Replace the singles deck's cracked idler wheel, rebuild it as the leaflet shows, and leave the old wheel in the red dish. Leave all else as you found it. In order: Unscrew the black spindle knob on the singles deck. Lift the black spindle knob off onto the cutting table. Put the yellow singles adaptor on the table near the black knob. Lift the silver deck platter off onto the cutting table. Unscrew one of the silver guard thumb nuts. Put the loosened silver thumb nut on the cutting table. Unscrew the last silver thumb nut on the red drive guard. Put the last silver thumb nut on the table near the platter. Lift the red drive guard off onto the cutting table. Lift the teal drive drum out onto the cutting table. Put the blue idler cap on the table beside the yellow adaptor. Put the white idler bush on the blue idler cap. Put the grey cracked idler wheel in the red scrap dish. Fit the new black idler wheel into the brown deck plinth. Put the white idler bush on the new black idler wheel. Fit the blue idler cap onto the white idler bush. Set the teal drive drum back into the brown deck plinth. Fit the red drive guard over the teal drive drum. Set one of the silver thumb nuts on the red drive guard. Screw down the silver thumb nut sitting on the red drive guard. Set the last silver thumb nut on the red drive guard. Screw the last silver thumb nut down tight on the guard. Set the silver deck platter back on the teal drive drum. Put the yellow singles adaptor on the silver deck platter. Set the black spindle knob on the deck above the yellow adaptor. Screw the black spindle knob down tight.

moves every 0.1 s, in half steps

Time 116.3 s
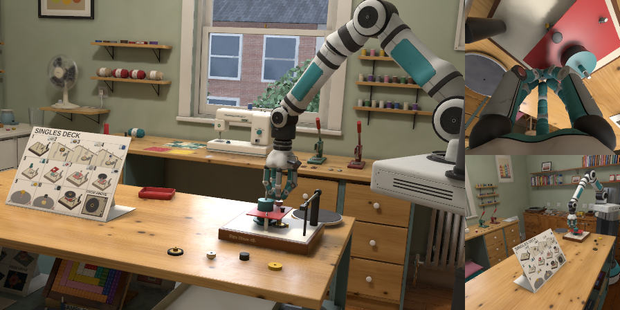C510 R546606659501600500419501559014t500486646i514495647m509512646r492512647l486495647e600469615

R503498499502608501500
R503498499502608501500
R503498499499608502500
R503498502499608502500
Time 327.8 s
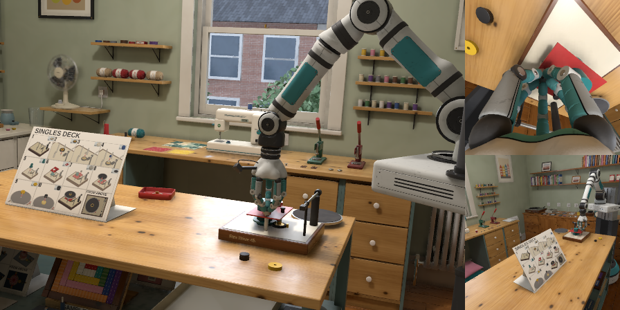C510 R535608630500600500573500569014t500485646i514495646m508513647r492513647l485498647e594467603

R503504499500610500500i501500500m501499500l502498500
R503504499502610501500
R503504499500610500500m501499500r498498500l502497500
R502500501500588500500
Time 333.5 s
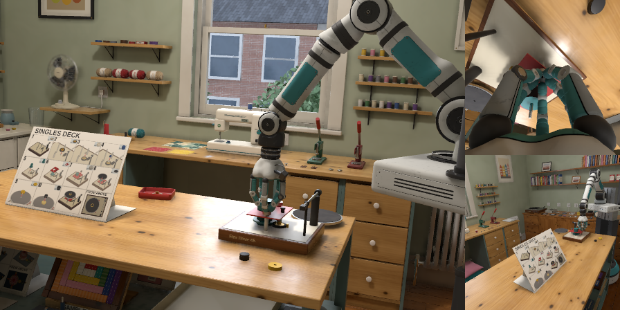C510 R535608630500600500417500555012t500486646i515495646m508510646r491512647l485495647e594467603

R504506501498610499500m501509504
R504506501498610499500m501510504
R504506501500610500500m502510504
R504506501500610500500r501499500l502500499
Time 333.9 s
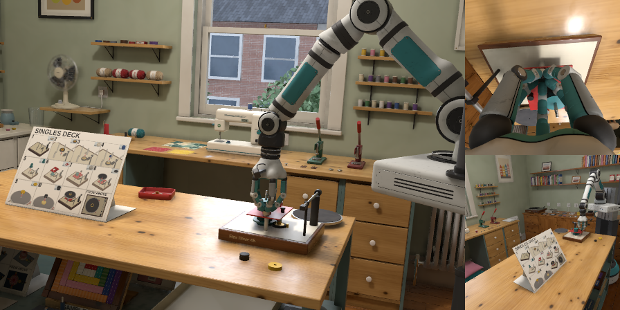C510 R535608630500600500482500598012t500486646i515495646m507510646r491512647l485495647e594467603

R504506501498608499500m502511504
R504506501498608499500m503511504
R506506499500610500500r501499499
R506506499500610500500m503511505l503500499
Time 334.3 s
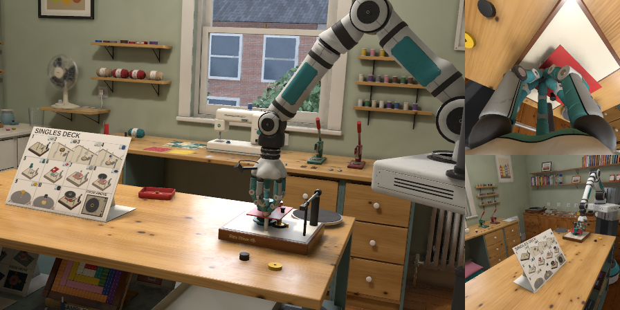C510 R535608630500600500566500575013t500486646i515495646m507511646r491513647l485496647e594467603

R504506501500610500500m504511505
R504506501498610499500r501498499
R504506498498608499500
R504502498500588500500r502497498
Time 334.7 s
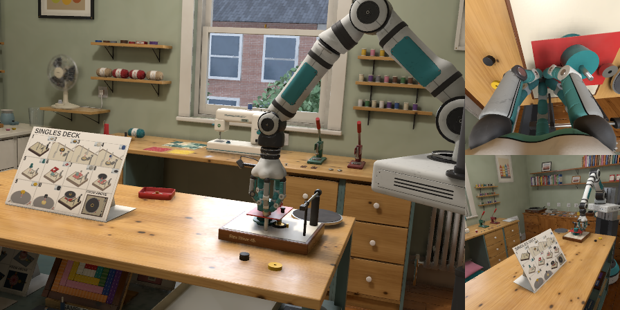C510 R535608630500600500600500506014t500486646i515495646m508512646r491513647l486496647e594467603

R504492498500548500500m504510505l502500498
R506486499500496500500m504510505
R504488501499440502500m502501501r501498499l499500500
R503494499499406502500m498493497r499500501
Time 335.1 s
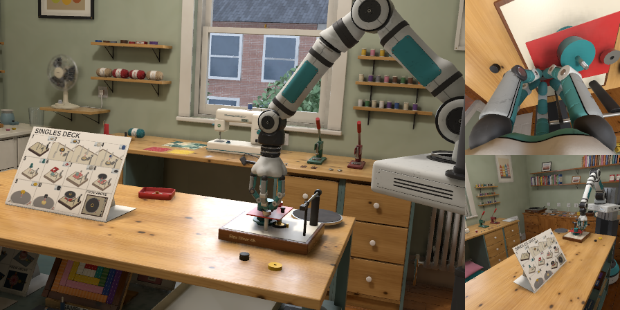C510 R535607630500600500600500496018t500486646i515495646m511521651r492511646l488496645e595466602

R503498499500394500500m497492496r499501501
R503498499500392500500m498494497l499500501
R503498499500392500500
R503498499500392500500
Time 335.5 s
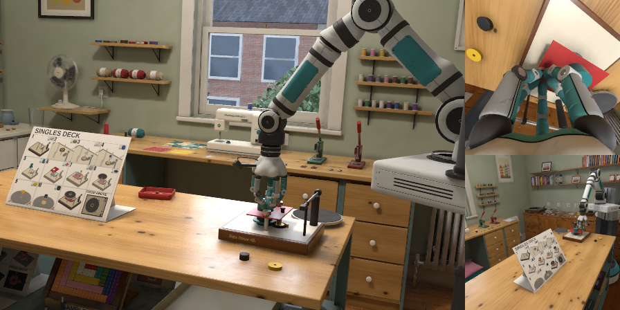C510 R535607630500600500567500575014t500486646i515495646m509513647r492512646l486496647e595466602

R503498499500392500500
R503498499500392500500
R503498499500392500500
R503498499500394500500
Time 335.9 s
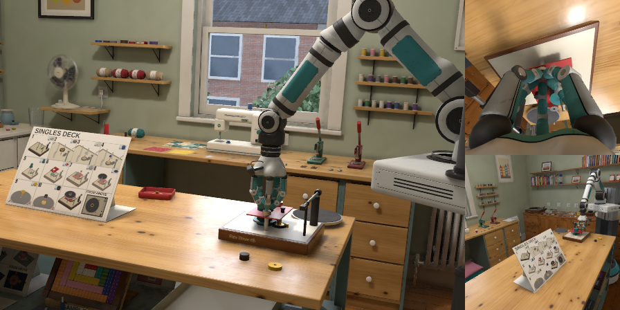C510 R535607630500600500502500600014t500486646i515495646m509513647r492512646l486496647e595466602

R502498501500394500500
R502498501500392500500
R504498501500392500500
R504498501500392500500
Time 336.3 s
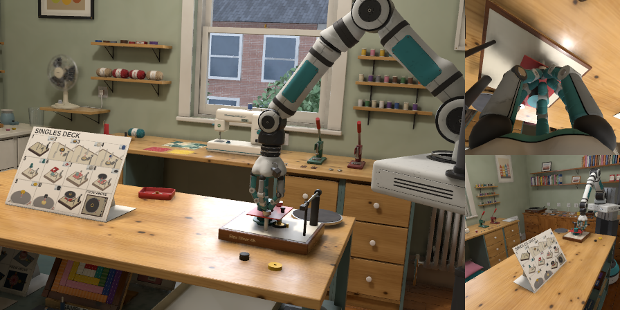C510 R535607630500600500423500564014t500486646i515495646m509513647r492512646l486496647e595466602

R503498499500392500500
R503500499500392500500
R503500499500392500500
R503498499500392500500
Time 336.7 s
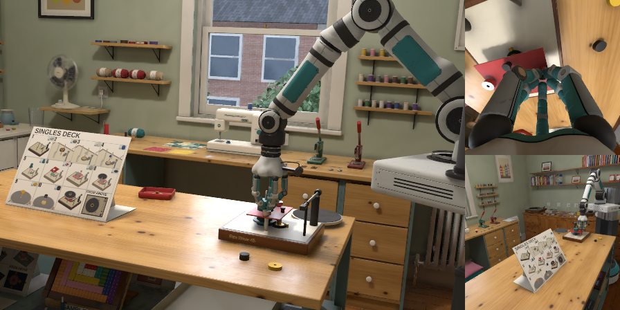C510 R535607630500600500401500490014t500486646i515495646m509513647r492512646l486496647e595466602

R503496499500392500500
R503498499500394500500
R503498499500394500500
R503498499500392500500
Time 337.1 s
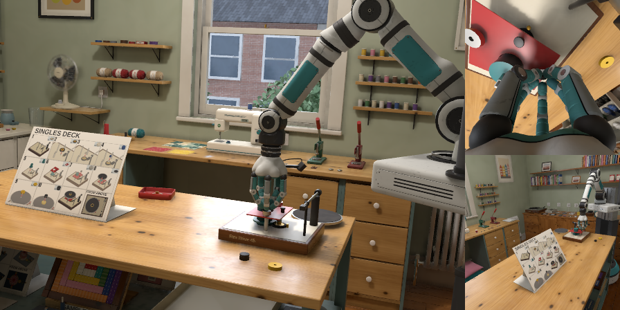C510 R535607630500600500438500422014t500486646i515495646m509513647r492512646l486496647e595466602

R503498499500392500500
R503498499500392500500
R503498499500392500500
R503498499500392500500
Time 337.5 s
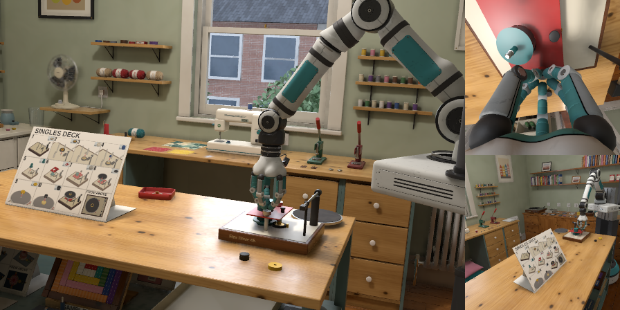C510 R535607630500600500513500401014t500486646i515495646m509513647r492512646l486496647e595466603

R503498499500392500500
R502498501500396500500
R502498501499428502500
R503498499499470502500
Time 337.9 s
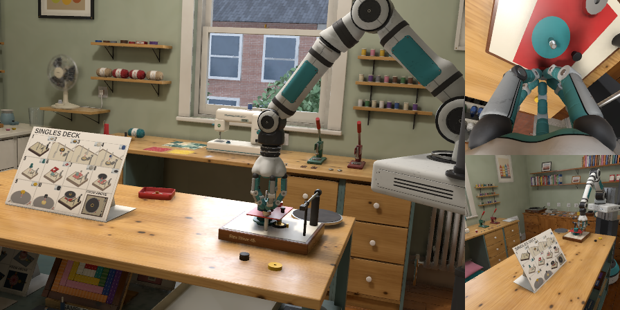C510 R535607630501600500574499433014t500486646i515495646m509513647r492512646l486496647e595466603

hold
hold
R503508499
R503518499502508501500
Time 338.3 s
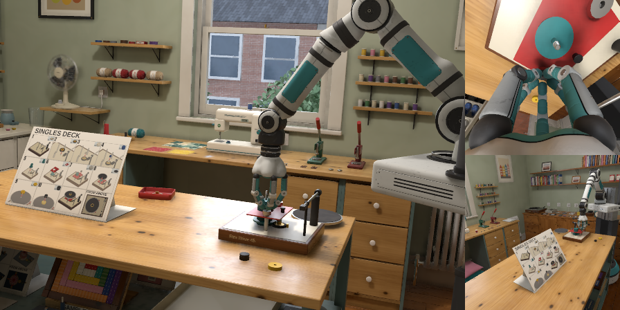C510 R535607630500600500576500435014t500486646i515495646m509513647r492512646l486496647e594466603

R503514499500544500500
R503504499500584500500m499499500
R502504501500606500500i499500500
R503504499500610500500l500499500
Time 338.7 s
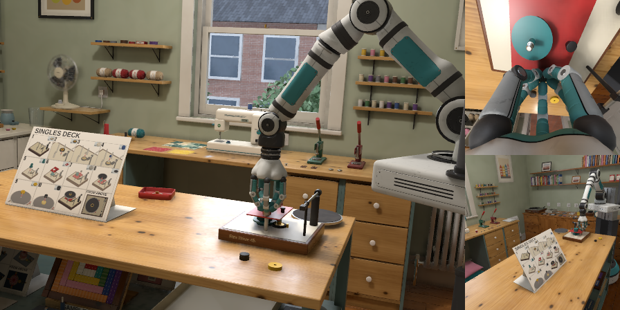C510 R535609630500600500534500406014t500486646i514495646m510512647r492512646l486496647e594467603

R503504499500610500500t500499500m498500500
R503504499500608500500r499500500
R503504499500608500500m497500500
R502504501500610500500i500501500
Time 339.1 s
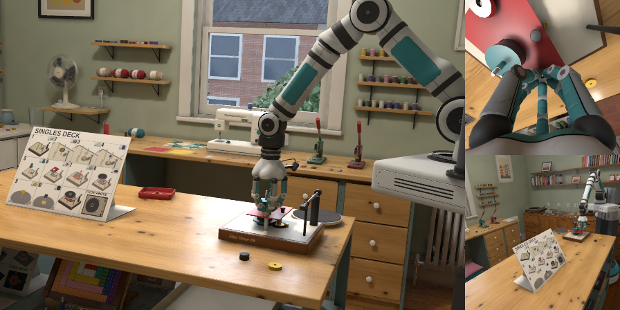C510 R535609630500600500456500410014t500485646i514495647m510511647r491512646l486496646e594467603

R502504501500610500500
R503504499500610500500m497501500
R504504501500610500500l501500500
R504504501500608500500
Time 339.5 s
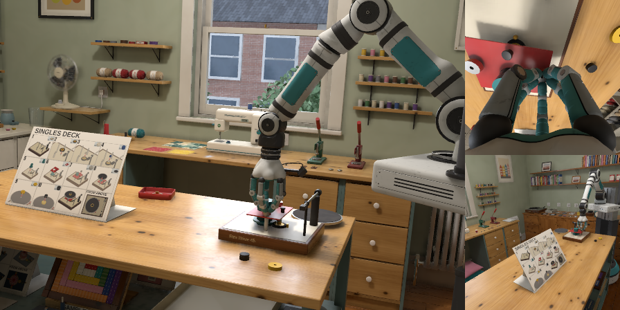C510 R535609630500600500405500469014t500485646i514495647m509511647r491512646l486495647e594467603

R504504501500608500500t500501500m497501500
R503504499500610500500i500502500
R503504499500610500500
R503504499500610500500m497502500
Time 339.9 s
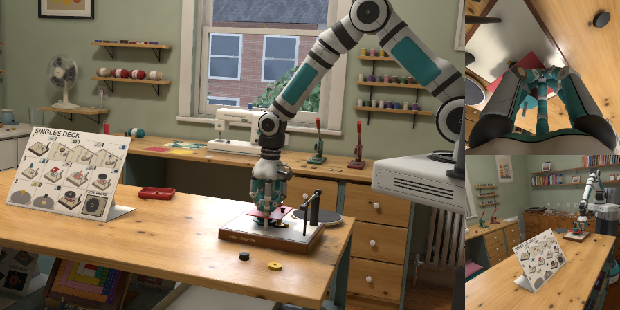C510 R535609630500600500412500547013t500485646i514496647m509511647r491512646l485495647e594467603

R503504499500608500500m497502500
R503504499500608500500
R503504499500610500500t500499501m501500500
R503504499500610500500m502499500
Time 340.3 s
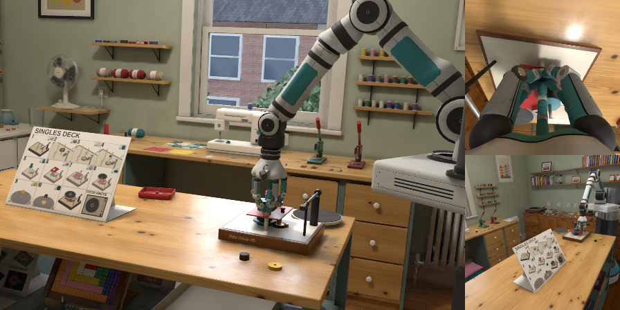C510 R535609630500600500462500593013t500486646i514494647m506513647r491512646l485498647e594467603

R503504499500610500500m502499500l502497500
R503504499499610502500t500499500m501500500l503496499
R503504499499610502500l503495500
R503504499500610500500t500498501
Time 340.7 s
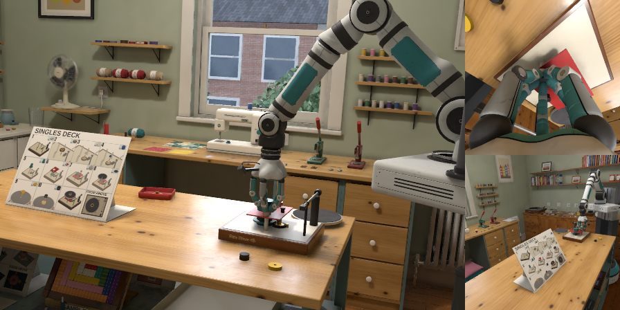C510 R535609630500600500549500587014t500486646i514495647m509512646r492513646l485497647e594467603

R503504499500610500500
R503504499500610500500l504495499
R503504499500610500500i500502500l504493499
R503504499500608500500t500500499m499501500r500499500
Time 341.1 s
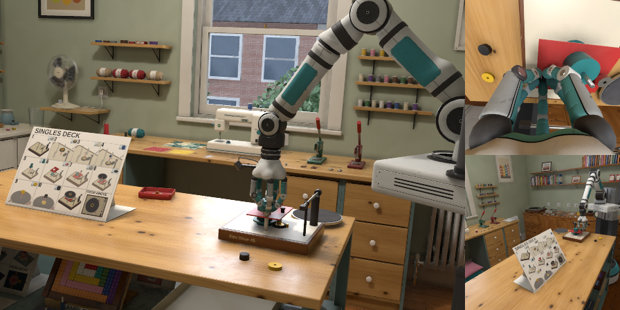C510 R535609630500600500594500535015t500485647i514495647m509511646r492513646l486496647e594467603

R503504499500588500500m499501500
R504504501500548500500m497501500
Ri501502501r499498500l501500500
Rt500501500m497501500r498497500l501501500
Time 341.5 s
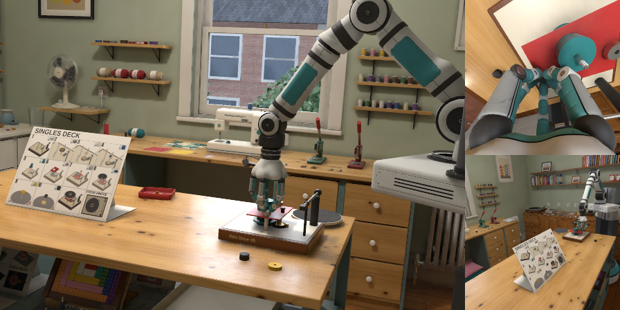C510 R535609630500600500599500485015t500484646i513497646m510511647r493514647l487492647e594467603

Ri501501501
R504494498t500497500i506499500m499505500r495500500l497501500
R504470498t500493500i511497500m502508500r492503500l492500500
R504442501t500490500i512495500m506509500r493508500l488499500
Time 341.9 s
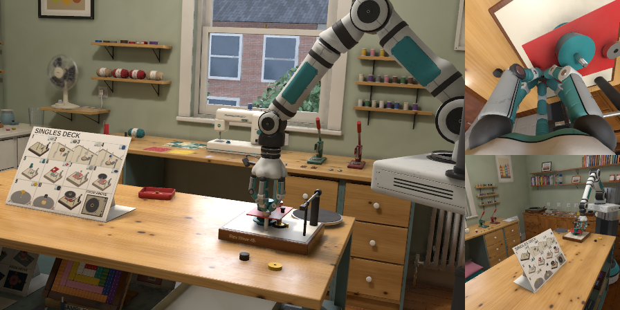C510 R535607630500600500599500485019t500482646i517496647m509515646r488513647l485493647e595466602

R507424504500498500500t500489500i511495500m508509500r494510500l487498500
R518426519500492500500t500489500i510495500m509509500r495511500l488497500
R535440545500480500500t500489500i510496500m508509500r494511500l489497500
R552456566500470500500t500488500i511496500m508509500r493510500l489496500
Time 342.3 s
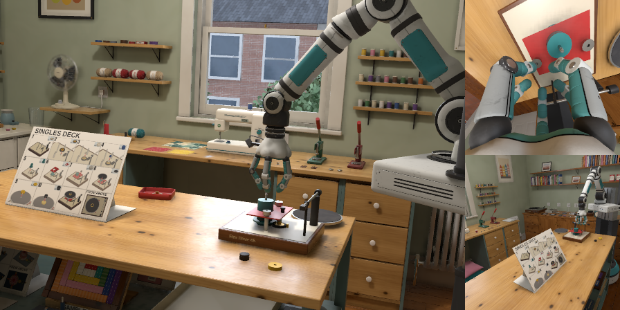C510 R538592635500600500600500492046t500468646i530491646m518525646r482525646l471490646e604459601

R562468577500466500500t500488500i511496500m507509500r493510500l488496500
R567476583501464498500t500488500i511496500m507510500r493510500l488496500
R568484586501462498500t500489500i511496500m507510500r493510500l488496500
R566490585500460500500t500489500i512496500m507510500r493510500l489497500
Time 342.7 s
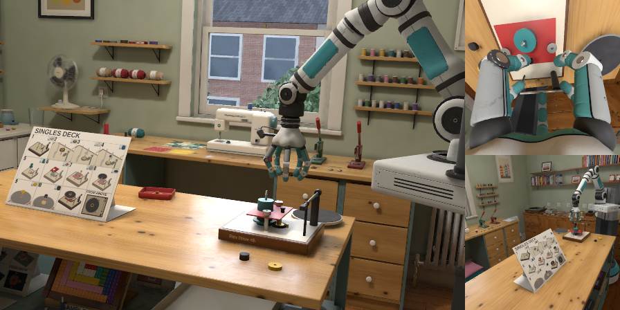C510 R552587652500600500598500519075t500454646i543486647m526536646r474536647l457486647e612456606

R566496585500460500500t500489500i512496500m507510500r493510500l489497500
R569502584501460498500t500489500i512496500m507510500r493510500l489496500
R569508584501460498500t500489500i512496500m508510500r493510500l488496500
R569516584502462501500t500489500i511496500m508510500r493510500l488496500
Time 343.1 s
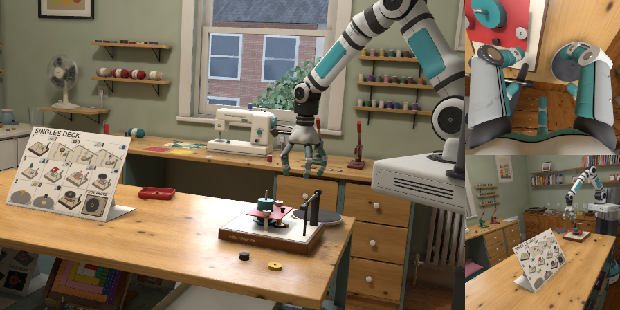C510 R564587669500600499590500544099t500442646i555482647m533546647r466547647l446482647e617457614

R567524583502462501500t500489500i511496500m507510500r493510500l488496500
R563534578501464498500t500489500i511497500m507509500r493509500l489496500
R558548575501466498500t500488500i511497500m507509500r493509500l489497500
R550564565502470501500t500488500i511497500m507509500r493509500l489497500
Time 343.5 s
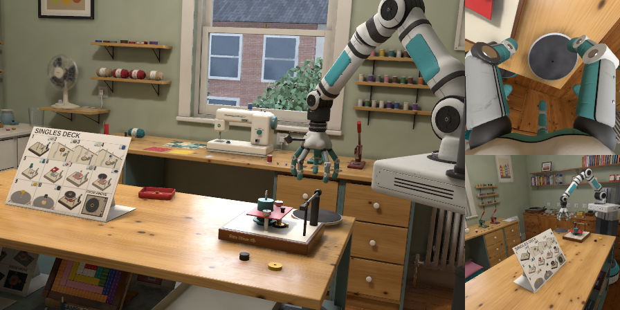C510 R579595688500600499572500569131t500426647i570477647m543559647r457559647l430477647e619463626

R538580547502478501500t500488500i511496500m507510500r493510500l489497500
R526582527503486499500t500491501i511496500m507510500r493510500l489496500
R514570512t500491499i511496498m506509498r493509498l489496498
R503546502t500489496i510497496m506508496r494508496l490496496
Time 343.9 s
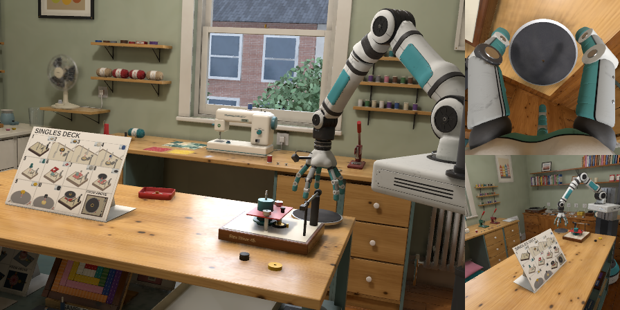C510 R584612696500600500564500577158t500413647i584473647m552572646r448572647l416473647e617473636

R501520498500500500500t500488495i510497495m506509495r494508495l490497495
Rt500488493i511497493m507510493r493509493l489497493
Rt500489492i512496492m507510492r493510492l488496492
Rt500490493i510497493m506508493r494509493l490497493
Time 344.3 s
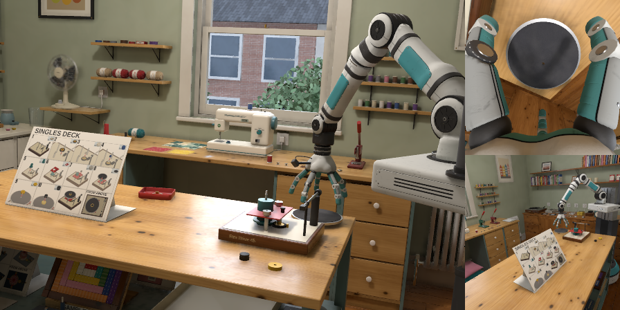C510 R584615696500600500564500577158t500398639i596469640m559582640r441581640l404469640e617475637

Rt500494495i507498495r496506495
Rl497499497
hold
hold
hold
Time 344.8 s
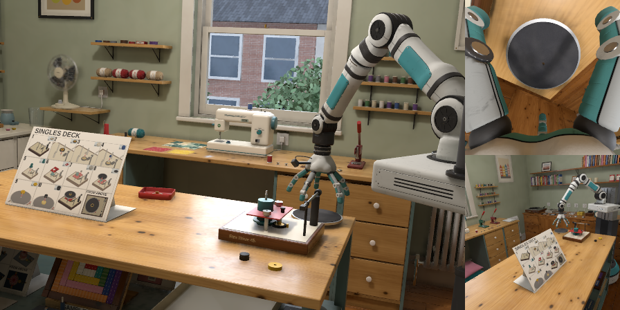C510 R584615696500600500564500577158t500392634i603467635m563587635r437587635l398467635e617475637

hold
R502516501
R502538501
R502558501
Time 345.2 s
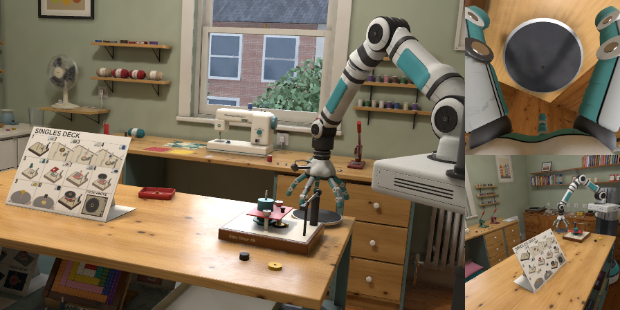C510 R584619696500600500564500577158t500392634i603467635m563587635r437587635l398467635e616477639

R502566501502500501500
R502560501
R503544499
R501528498
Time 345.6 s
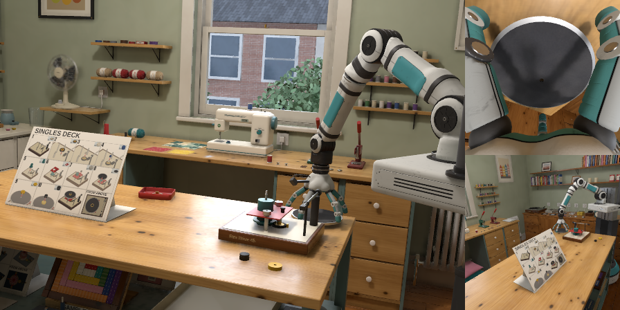C510 R584632696500600500564500577158t500392634i603467635m563587635r437587635l398467635e613486644

R501518498
R501508498
hold
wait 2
Rt500503503i497501502m498497503r502497503l503501503
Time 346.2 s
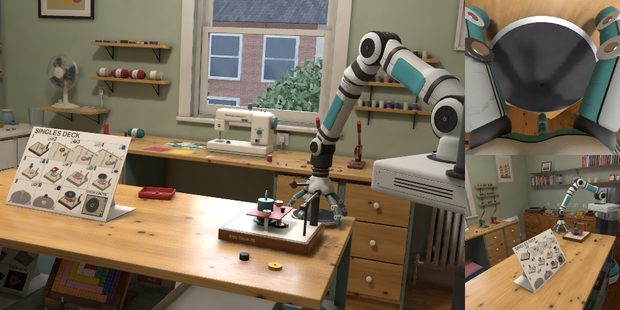C510 R584634696500600500564500577158t500392634i603467635m563587635r437587635l398467635e613487645

Rt500506505i494502504m496494505r504494505l506502505
Rt500509507i491503507m494491508r506491508l509503508
Rt500511507i490503508m493490508r507490508l511503508
Rt500511507i489503507m493490507r507490507l512504507
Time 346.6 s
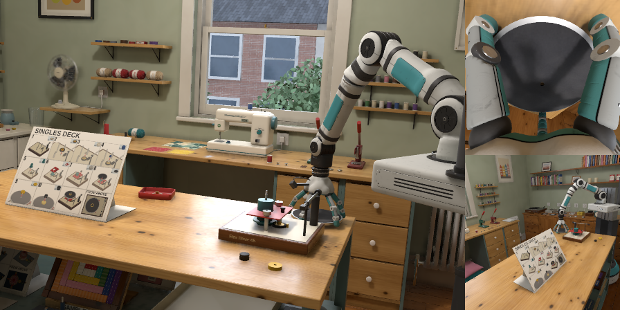C510 R584634696500600500564500577158t500399640i597469640m559581641r441581640l404469640e613487645

Rt500510505i489503506m496495504r502498502l503501501
Rt500502500i493502503m495493503r505493503l509503504
Rt500510503i481506506m486481507r513482507l522507508
Rt500519506i468510509m478470509r522469510l536511510
Rt500522507i466512509m477469509r523469509l539513510
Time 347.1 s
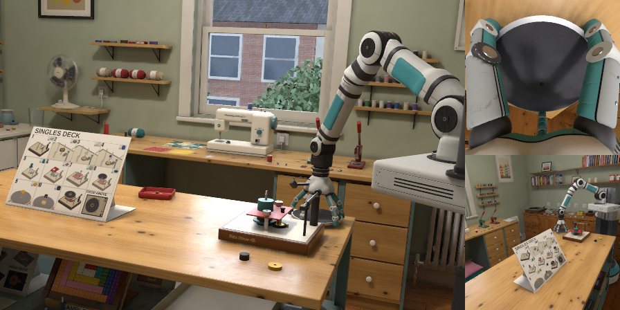C510 R584633696500600500564500577158t500403642i591470643m556576644r443577643l408470643e613487645

hold
hold
R501484498i466511508
R501464498l537512509
R498430499
